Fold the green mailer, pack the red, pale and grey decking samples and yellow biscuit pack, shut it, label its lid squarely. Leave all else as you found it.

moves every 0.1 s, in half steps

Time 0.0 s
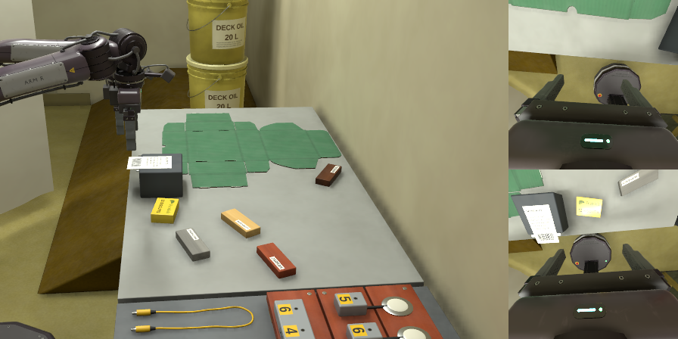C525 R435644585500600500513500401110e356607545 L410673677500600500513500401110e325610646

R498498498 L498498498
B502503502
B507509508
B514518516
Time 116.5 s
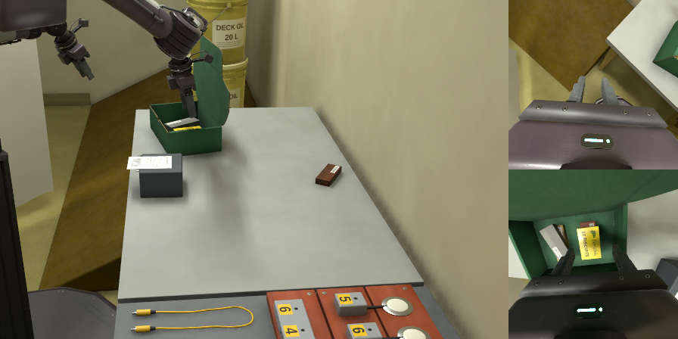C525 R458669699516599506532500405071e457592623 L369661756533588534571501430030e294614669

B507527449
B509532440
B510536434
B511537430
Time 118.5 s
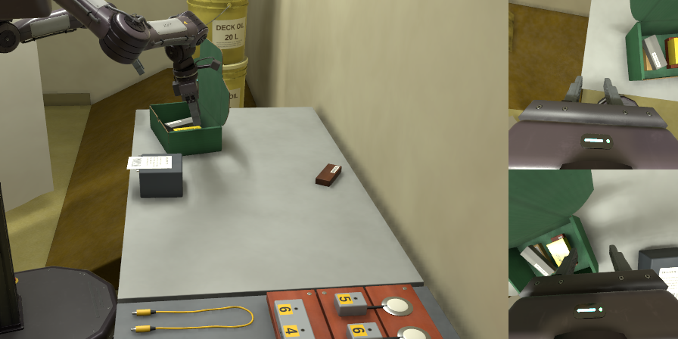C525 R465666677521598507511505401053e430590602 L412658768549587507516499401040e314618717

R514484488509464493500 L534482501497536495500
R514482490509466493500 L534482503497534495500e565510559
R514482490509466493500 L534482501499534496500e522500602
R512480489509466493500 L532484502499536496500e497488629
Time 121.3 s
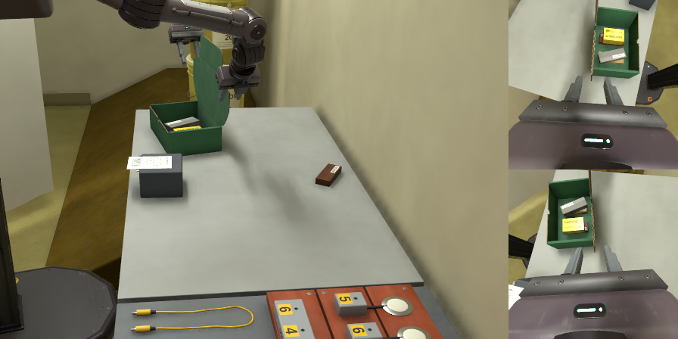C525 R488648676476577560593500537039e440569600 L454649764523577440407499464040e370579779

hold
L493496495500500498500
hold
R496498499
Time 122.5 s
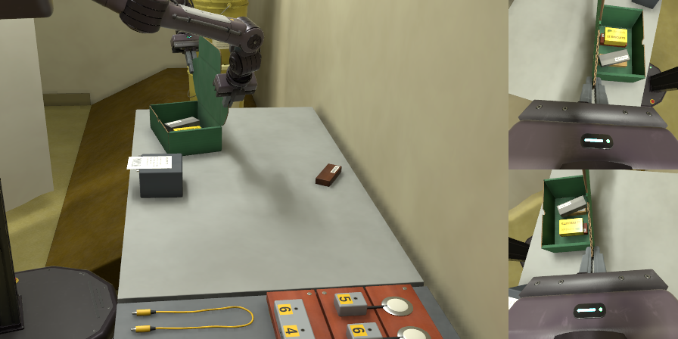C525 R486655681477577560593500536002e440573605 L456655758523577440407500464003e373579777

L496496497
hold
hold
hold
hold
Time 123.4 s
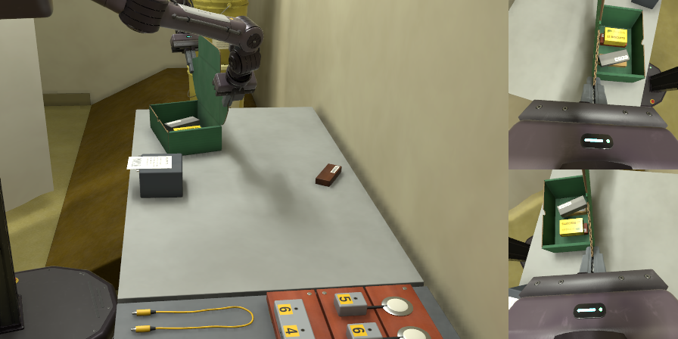C525 R485654681477577560593500536002e440573604 L456655758523577440407500464002e372579777

hold
R488500496500516500506 L489498492500486500506
R482498496500530500500 L483498490500470500500
R476496495502536498500 L478496487500464500500
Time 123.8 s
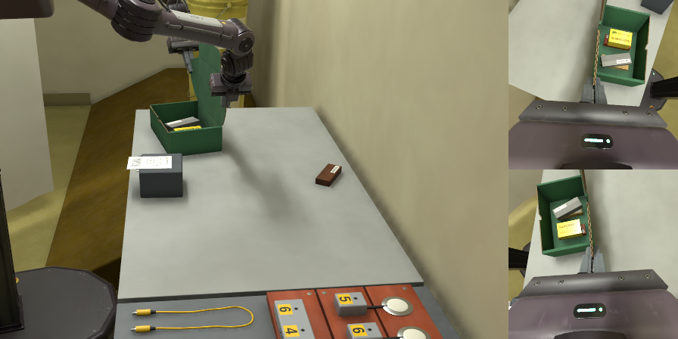C525 R484655680486577562598500522002e436575596 L454655758531577445413500451002e363584780

R476496495502536498500 L480496487498464500500e431524517
R480498497502536500500 L484498486498464500500e438520512
R484500500502536500500 L488498486498464500500
R484500502502536498500 L488500486498464498500
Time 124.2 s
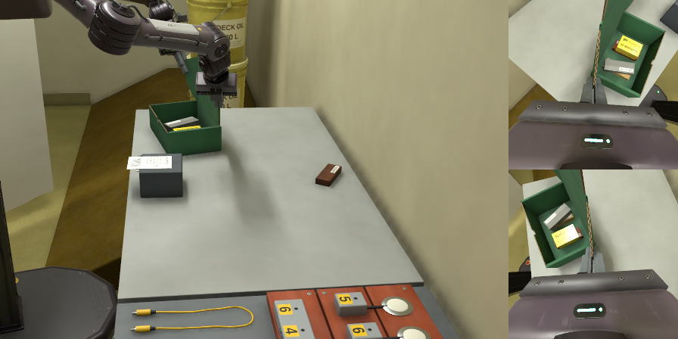C525 R480655679504577564600499494002e428579583 L451655755546577455430500429002e346589784

R479500503503536496500 L486500486501466496500
R477498503505534497500 L484498484501466496500
R477498503505534497500e477506479 L486498482499466496500
R479502505505534497500e480506483 L488500482499464496500
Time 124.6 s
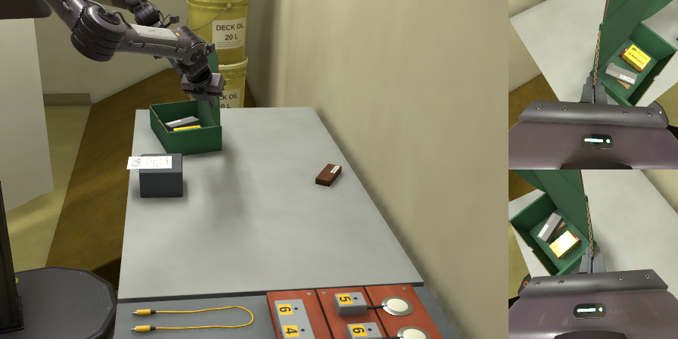C525 R476654680524575561594497467002e421581576 L448655752559575470451503413002e334592783

R479502505505534497500 L490502483501466494500
R479504507505534495500 L490504483501466492500
R477504507505534493500 L489504480499466492500
R477504507507532493500 L489504480499468490500
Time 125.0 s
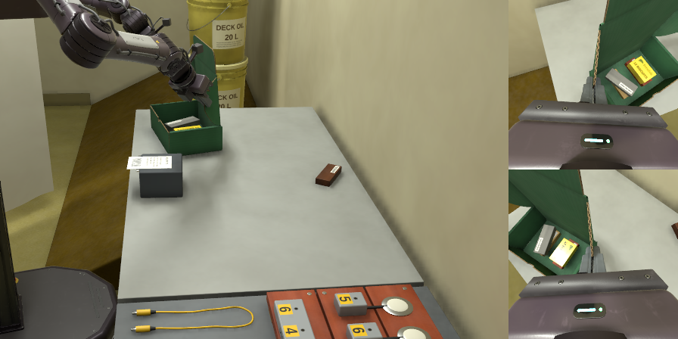C525 R472655681541572556584495445002e416584573 L446655749567572485474505404002e325595780

R477506509507532493500 L489506480500468488500
R479508509509532491500 L491506481500466488500
R481508509509532491500 L493506479498468488500
R480508511509532493500 L493508479498468488500
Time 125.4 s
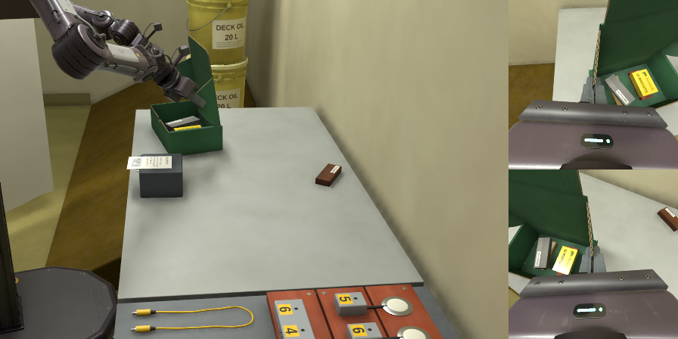C525 R468656683560565546564495423002e411591574 L444656745575565506503505400002e320601774

R480508511509532493500 L495508479498468488500
R480510511511530491500 L495508481498468486500
R480512511512528489500 L495510481498470484500
R481512509512530489500 L495512481498470484500
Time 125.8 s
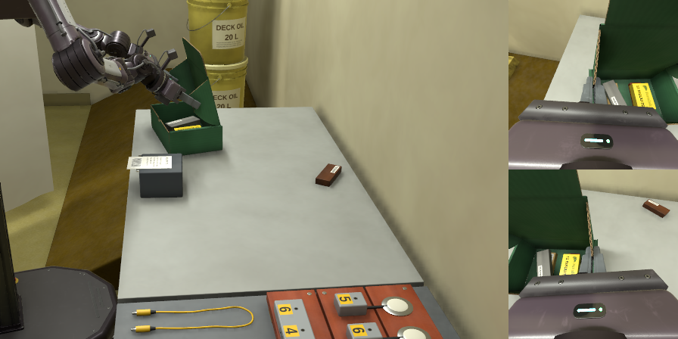C525 R464658685574557534543498410002e408600583 L443658741578557524528502404002e320608764

R483512510514528488500e490542561 L495510481498472484500
R483514510514524486500e488538559 L492512483499476480500
R483518506515518482500e479534554 L490516485501480476500
R482522500514510474500e474528543 L487520488506490473500
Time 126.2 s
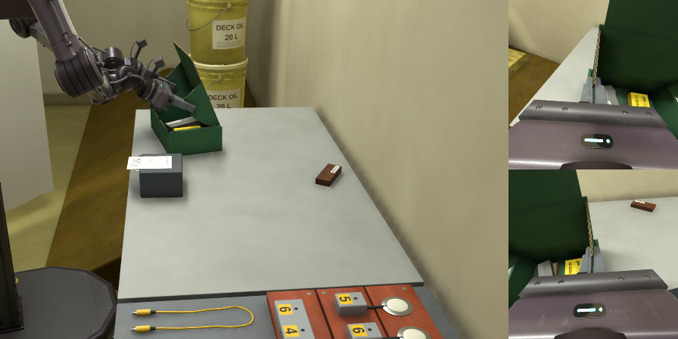C525 R461661686586544526527505404002e404608595 L441662737581544538544496411002e323615752

R482526496513502467500 L485522492512498469500
R485526492509494467500 L482524496516504470500
R487526490505490466500 L484524500518510472500
R491526491501488466500e463520521 L486524502520512474500e513504492
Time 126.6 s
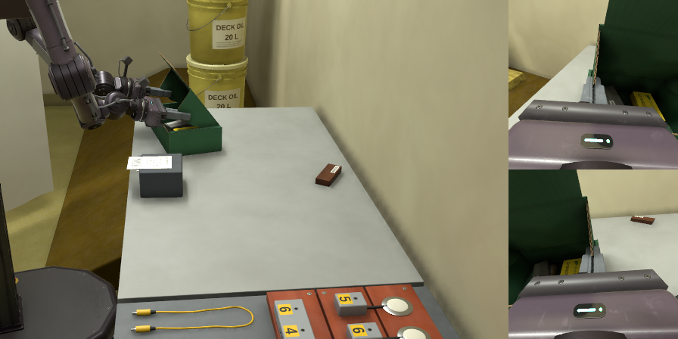C525 R458667685592520533533503406002e399613600 L438668737591520537539498408002e323616748

R493524491500488468500e459522523 L488522502519512476500
R493516493501494480500e473514519 L492512501512508486500
hold
R496502499498500500500
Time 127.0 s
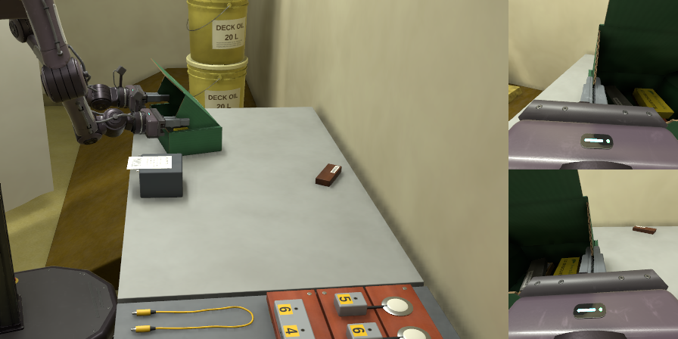C525 R458670684593509537537499407002e393616603 L437670737594509534534501406002e325617746

hold
R496500499500500500490 L498498500500500500523
hold
hold
hold
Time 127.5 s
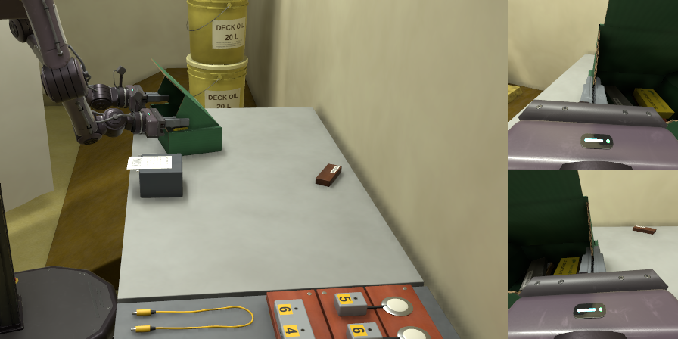C525 R458670683593509537537499407002e393615603 L437670737594509534534502406008e325617746

hold
R498500500
L492498497
L459490486
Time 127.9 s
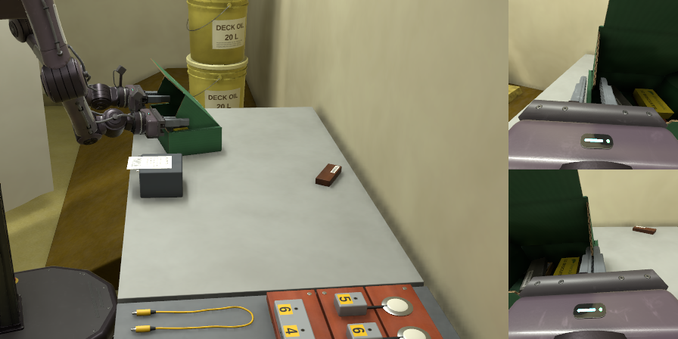C525 R458670683593509537537499407002e393616603 L436670737594509534534501406025e325617746

L428482478503504505500
L426474482508510513500
L443466492513516520529
L456462500517520525500
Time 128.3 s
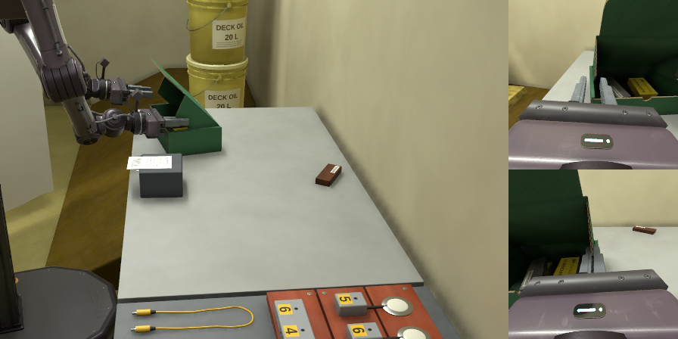C525 R457670683593509537537499407002e393616603 L422664734595516528527510404025e313611756

L461458505517520525500
L463456505517520525500
L463454505517520525500
L468450500515520524500
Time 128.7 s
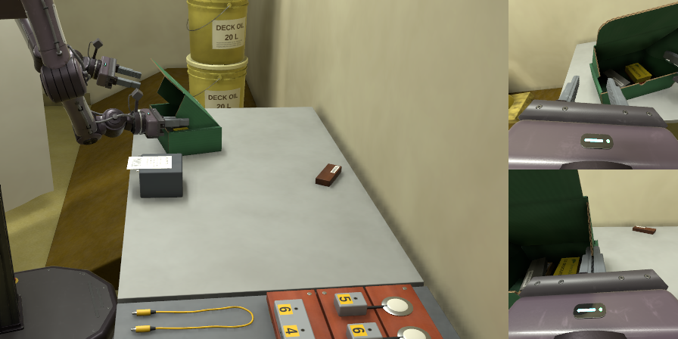C525 R457670683593509537537499407002e393616603 L414655735593532517509526404054e307598773

L476446495515520524500
L489446488517520525500e505440551
L500446484517520525500
L509446477515520524500
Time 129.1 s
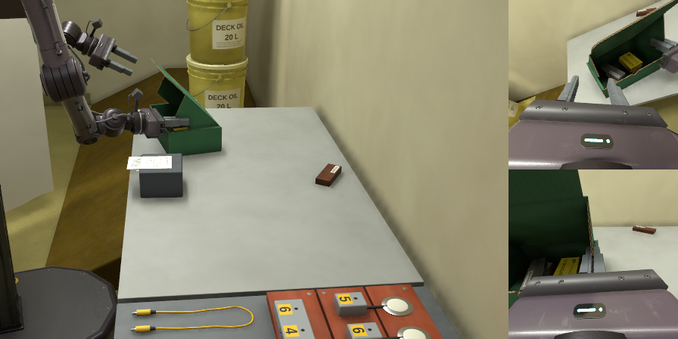C525 R457670684593509536537499407002e393615604 L411643734588548508488537408054e307584784

L514448474515520526500
L516450472517520526500
L516452472515518524500
L511464477512514518500
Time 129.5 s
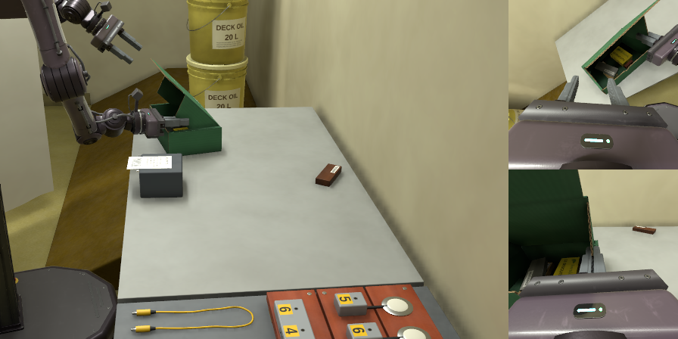C525 R457670684593509536537499407002e393615604 L414634728579562502469543415054e312580788

L508476483508512513500
L508482483507510511500
L508482483507508511500
L508484483507508511500e518538484
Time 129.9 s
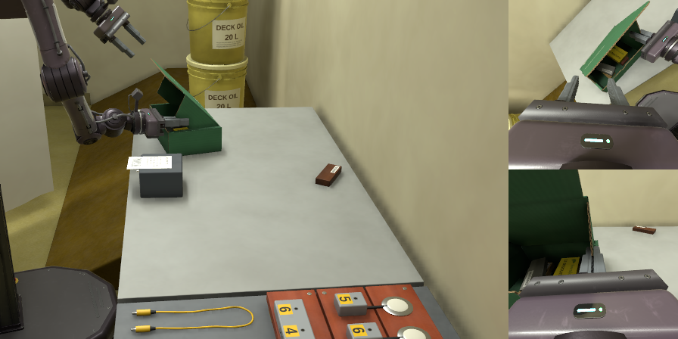C525 R457670684593509536537499407002e393615604 L417628725571570501457545422054e316580789

L506490483505508509500e518556470
L506496485505508509500e526570459
L508496485507508509500e536584442
L508496485505506509500e548586430
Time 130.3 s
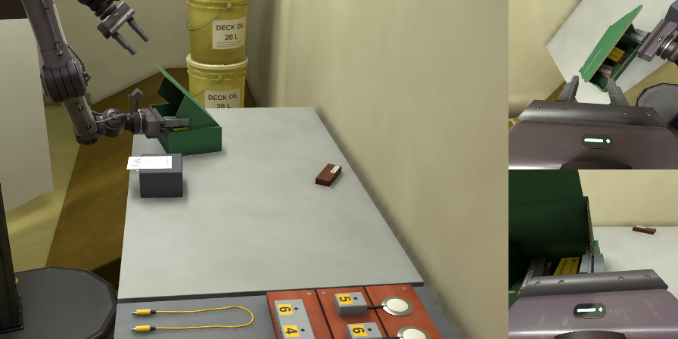C525 R457670684593509537537499407002e393616603 L419625722567574500450545426054e322594781

L509496479503506508500e582548461
L508496483505508509500e620492508
L510496485507508509500e630446538
L510498485505508507500e611412547
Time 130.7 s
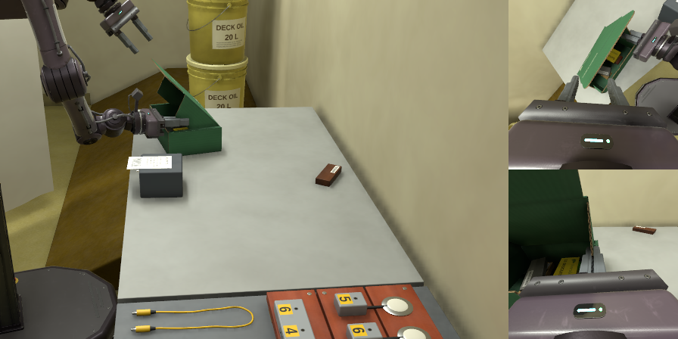C525 R457670683593509537537499407002e393616603 L422624718563577499444545430054e343595780

R498500500500500500500 L505502497505504509500e590394549
L501506506505500509500e568412532
L504502499505502507500e553442511
L507500491503504506500e542462500
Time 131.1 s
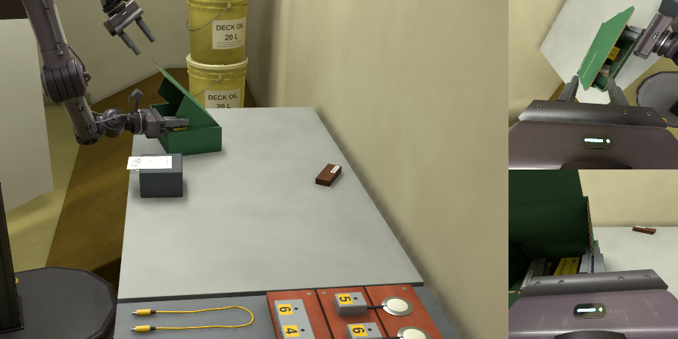C525 R457670684593508537537499407002e393616603 L424625717559581500440544433054e359577787

L507498491503504506500e539468495
L507498491503504506500e535470497
L508498489505506507500e538468491
L519500478508510513500e564450478
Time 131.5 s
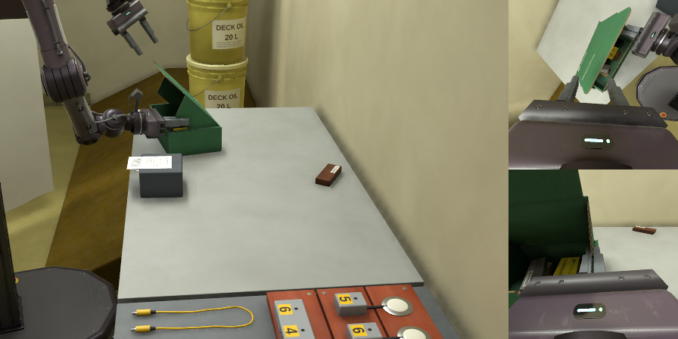C525 R457670684593508537537499407002e393616604 L426625716555583501436543437054e368570785

L533500466513516520500e588432464
R500500498 L542500461517520525500e590430448
R500500498 L542500461517520526500e579436438
L540500461517520526500e572438431
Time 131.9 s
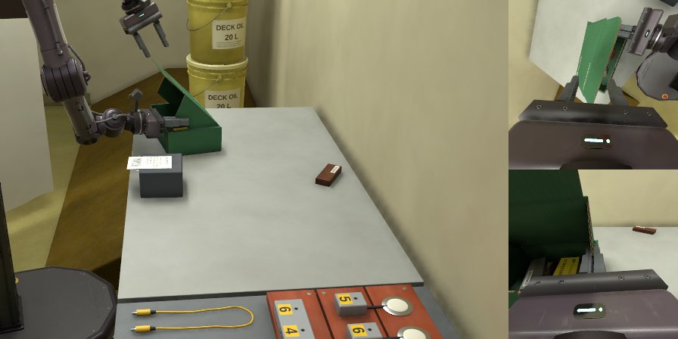C525 R457670684593508537537499407002e393615604 L434625708540591504421537451054e386555774

L540500461515520524500e563434426
L548500456511516520500e558436417
L557504451508510513500e549440410
L551532454505506507500e538454412
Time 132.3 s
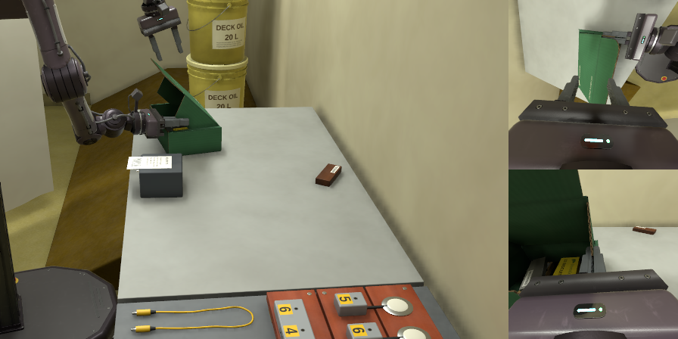C525 R457670684593508537537499407002e393616604 L446626698526596510411528464054e399541756

L541560463e526482431
L515558478e516510458
L486540486
L473532492
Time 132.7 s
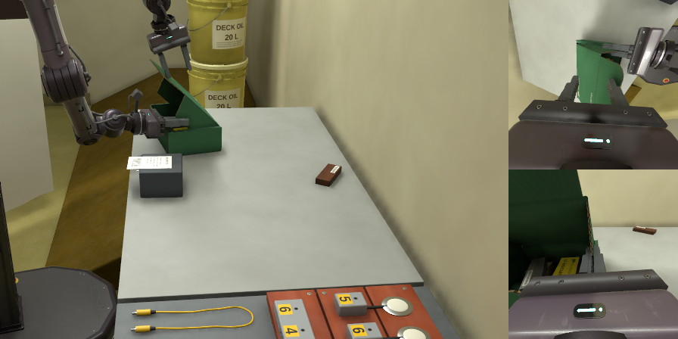C525 R457670683593508537537499407002e393616604 L451636693525596511410528466054e403540745

L473534492
L476538495
L482542496
L490542499
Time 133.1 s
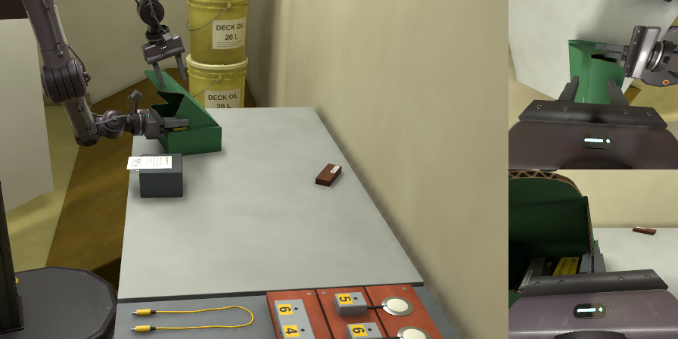C525 R457670683593507537537499407002e393616604 L447644691526596510410528466054e403545745

L496542501500500502496e500536500
L503542505
L509540507500500500490
L513532510501500496500
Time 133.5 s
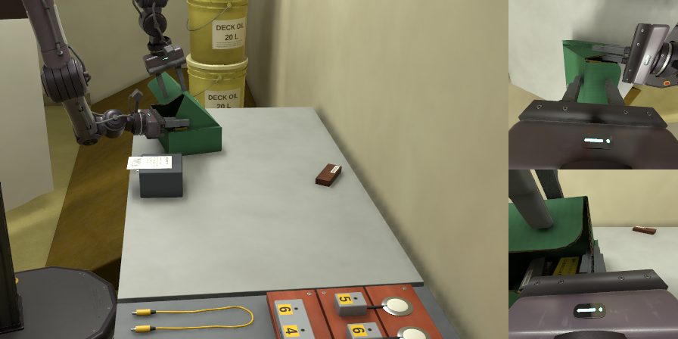C525 R458670683593508537537499407002e393616604 L448652691526596510410528466045e403550744

L513530510503498492491
L514528512505498491500
L511528510503500490491
L511522510503500490500
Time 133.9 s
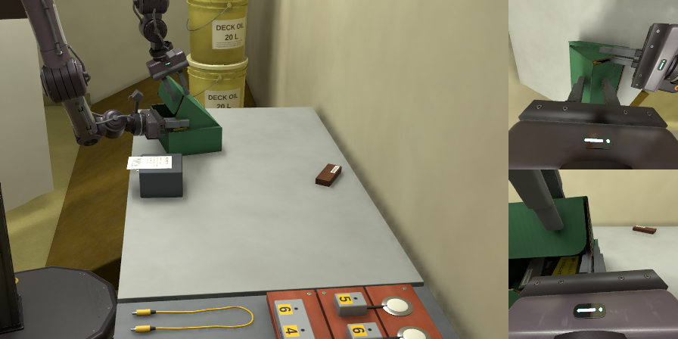C525 R458671683593508537537499407002e393616604 L452654693533593513413536467031e404552742

L507520509503500492500
L505516509503498494500
L505514509503498494500
L503512508
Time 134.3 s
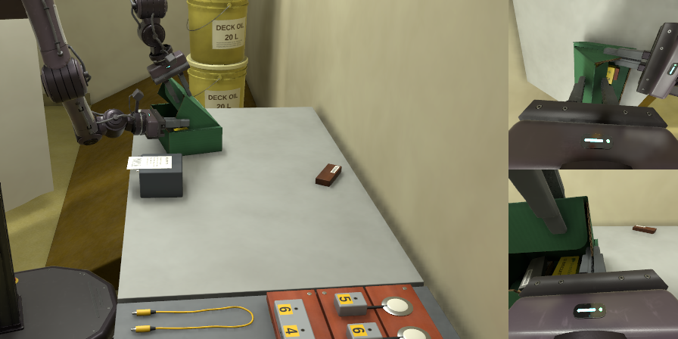C525 R458670683593509537537499407002e393616603 L454656693539591515415542467030e404553741

hold
hold
hold
R496496499500500498514
hold
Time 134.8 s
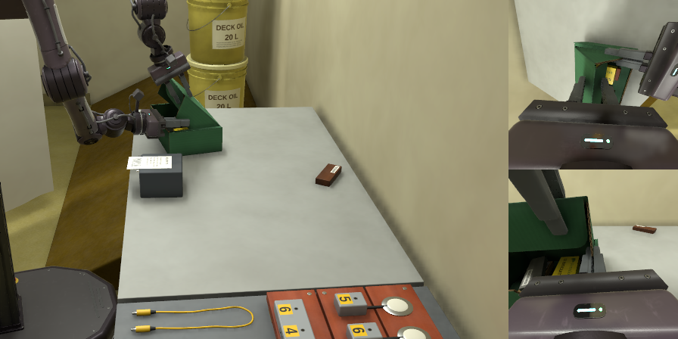C525 R458670683593510537537499407002e393615603 L454656694539591515415542467030e404553741

L497506506500500500500
hold
hold
hold
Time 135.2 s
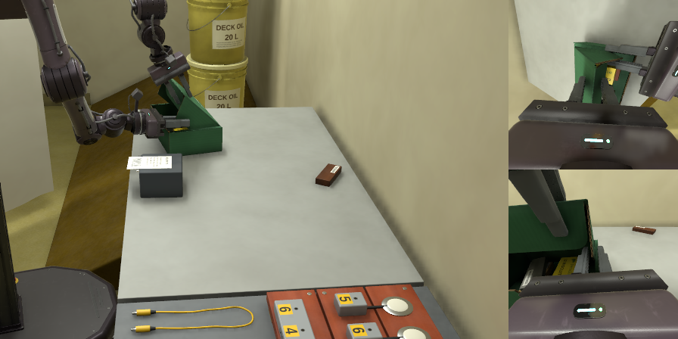C525 R458670683593509537537499407016e393615603 L454657693539591515415542468030e404553741

R488500496
R464500485e470504482
R446498466e449504463 L495510505503498494500
R441492444e441496444 L486524502509498479500
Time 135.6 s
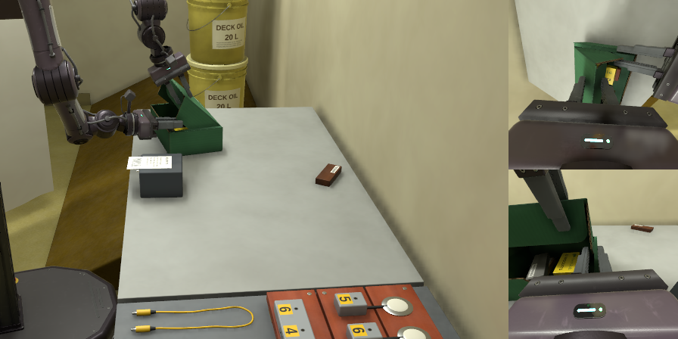C525 R451670679593509537537499407016e387616599 L454657694541590516416544468030e404554741

R452486425e443484430 L476534497513500467500
R477484404e453472419 L476540497515500466500e493562479
R494482408496500497500e464466426 L480540497515500464500e484582486
R496474443483498492500e475474448 L482542498513500463500e478586485
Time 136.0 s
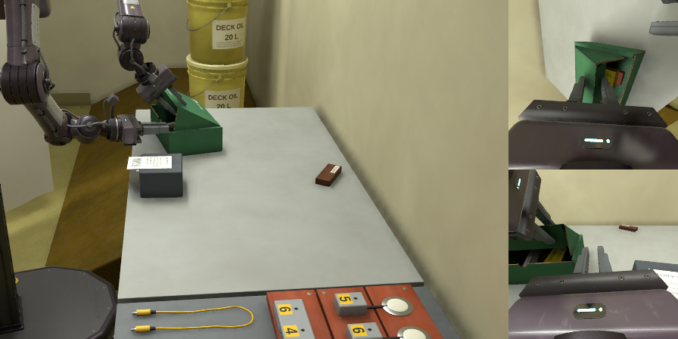C525 R445667661593509537537497407016e376610582 L450665692562574524430567474030e402565736

R489468474472498486500e484482468 L484536500510500469515e478570487
R486466482468500484500e491484477 L490520501506500485500
R483470479466500483500e489484476 L490506503500500502520
R479474477466498485500e481484475 L484506498491498519500
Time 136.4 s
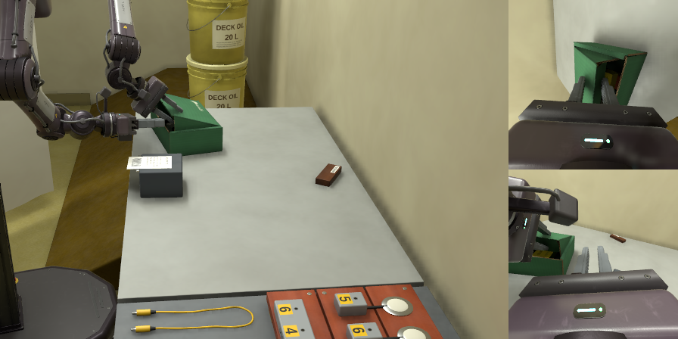C525 R443661656593508536537475410016e373606576 L449669692572564527440577477030e400574735

R476478472468498485514e477482477 L478508495487498533526
R472484472468500484500e474484482 L484502498487500537500
R472490472468500484500e472486486 L484500496485500536509
R471496474468498485500e472486486 L482502496485500536500
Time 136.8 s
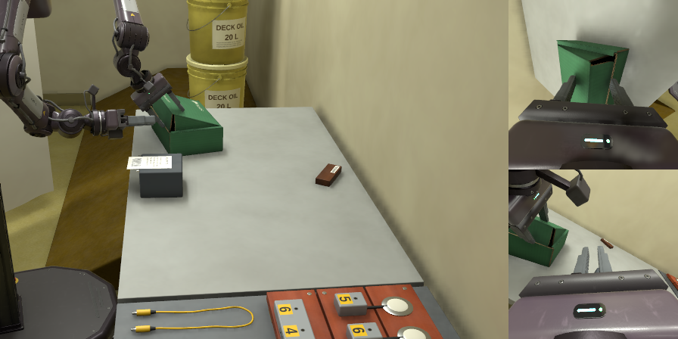C525 R437657649594506535532447422021e367602571 L445670691552583520422556470066e400571740

R472498472468498485500e472486486 L482502496485500536504
R470498470468498484500e469488490 L482506496485500536500
R470500472468500484500e469488492 L484508496485500536500
R470500472468500485500e471488494 L486514498485500536500
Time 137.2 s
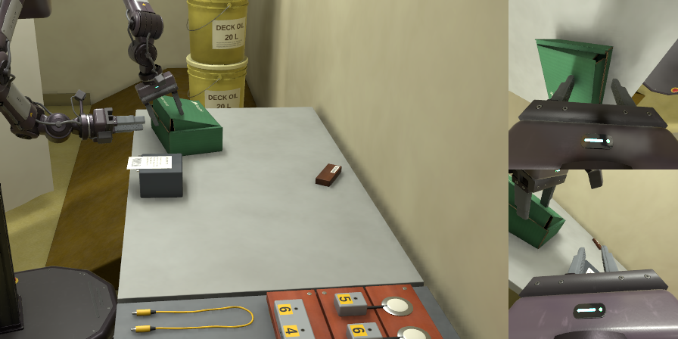C525 R431657642594504535526426439030e361599568 L443671690527596510411529466071e400569744

R470500472468498485500e471484492 L488522498485500536500
R472500472468498485500e473484492 L492524499487500537500
R472500472468500485500e473486494 L496522499490500529500
R470498472468500485500e470486496 L498514502494500515500
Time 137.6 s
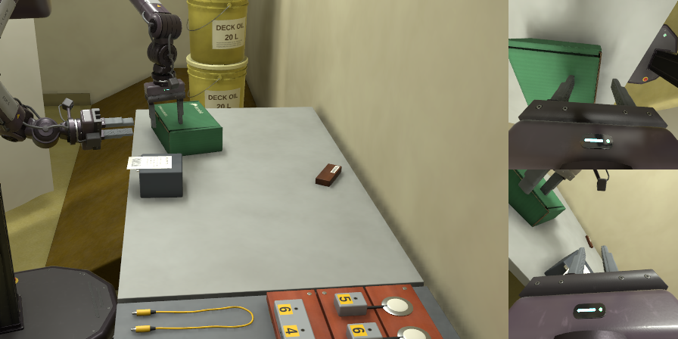C525 R426657637594503535519412457030e354596566 L441675689504600502407504464070e400572740

R470498472468498484500e475486494 L496494501
R470500472468498484500e482488496 L496454501
R469500474468500485500e480488497 L498434502
R471502474468500485500e474488500 L500458502
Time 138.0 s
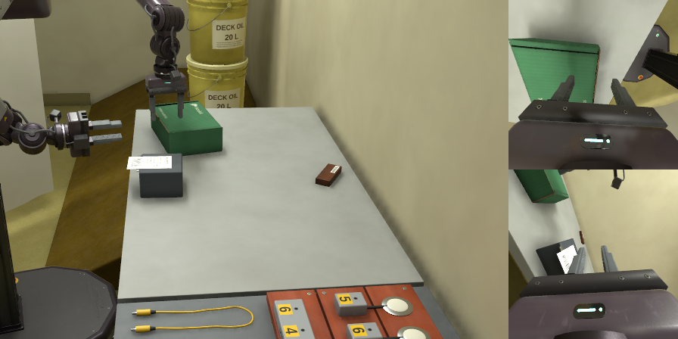C525 R419657629593501536507402484030e349593565 L441669689500600500407500464070e400568742

R476518472472498486500e468496510
R485546474481498491500e472516528
R497570479489500494500
R513586492
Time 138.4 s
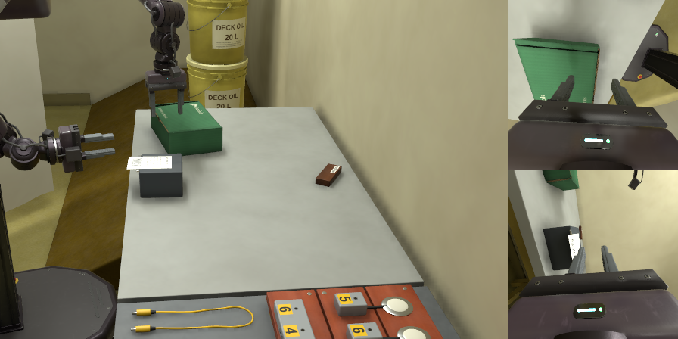C525 R416666623593500537500400500030e343596571 L441667689500600500407500464070e400568742

R520580503
R512544504 L498498502
hold
hold
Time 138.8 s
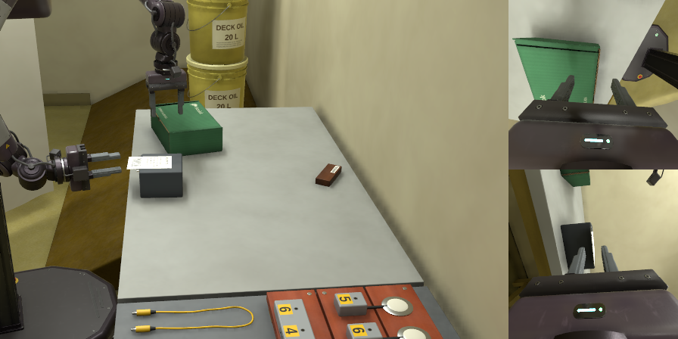C525 R419677624593499536499400500030e344604581 L441667689500600500407500464070e400568742

hold
hold
R500500502 L498500502
L499502504
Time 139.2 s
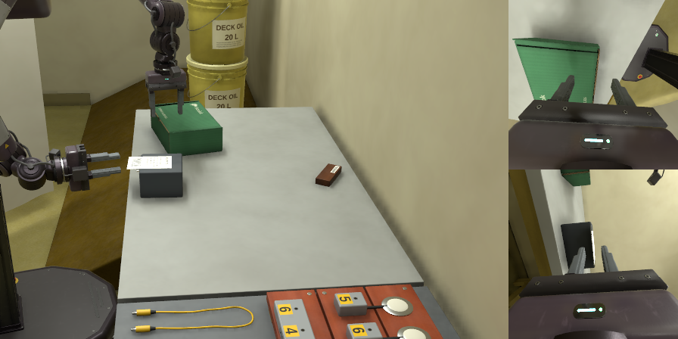C525 R419677623593500536500400500030e344603580 L441667689500600500407500464070e400568742

R500500502
hold
R498498502 L498498502
hold
R502498502 L498498514500500500486
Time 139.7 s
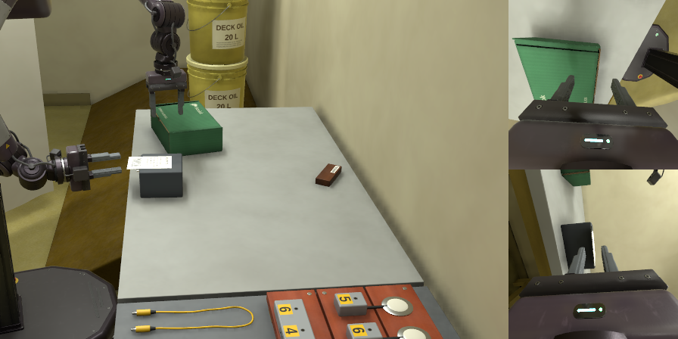C525 R419677624593500536500400500030e344604581 L441668689500600500407500464070e400568742

R516498502 L500494546500500498500
R528498504500500500484 L502490577501500496472
R531498506 L504490591501500494500
R527498508500500500470 L504490591501500494460
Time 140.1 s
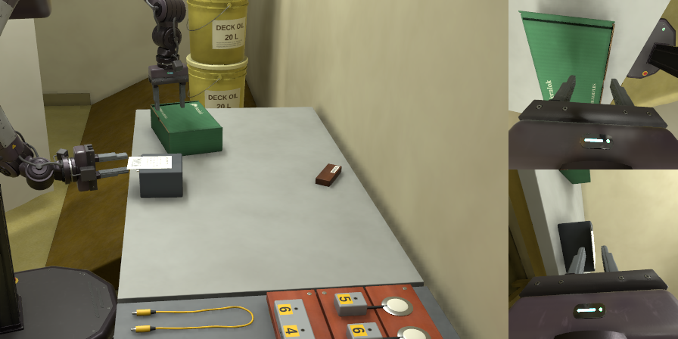C525 R423677624593500536500400500030e347604580 L442666701502600501407502464066e397566754

R514498502 L502488589503500496469
R502496498 L500488587503500496469
R498486500 L500488589503500496500
R496470499 L502490589501500496484e471478549
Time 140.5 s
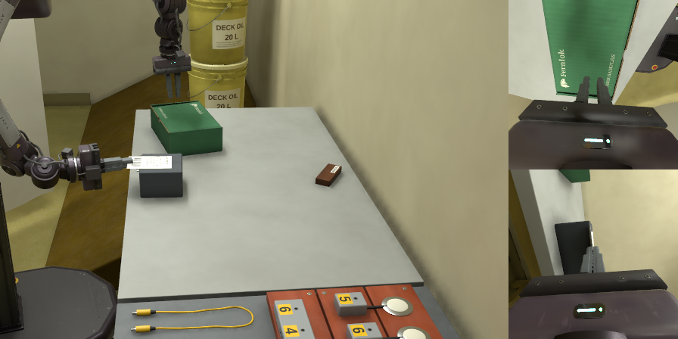C525 R426676625593500536500400500000e348604578 L443664723505600502407506464014e391562767

R496456499 L502490589501500496500
R496444501 L501490579503500496500
R498430502 L500494544
R498432500
